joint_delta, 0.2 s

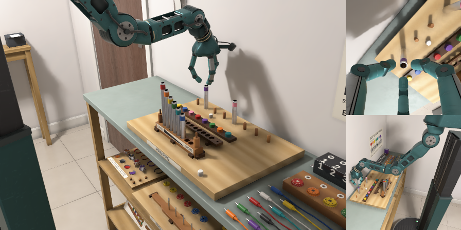R joints 14 30 67 8 -57 166, 600 -119 145, 0 -1 -100, -100 4 0, 32, tips 0 -24 152, 21 12 152, -21 12 152. Torso joints 845. Base. Camera -360 -800 573, 67 60 -44, 65 -76 -5

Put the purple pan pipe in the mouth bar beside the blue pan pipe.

R500501479502520496495t500505500i496498500m504498500 B500500500
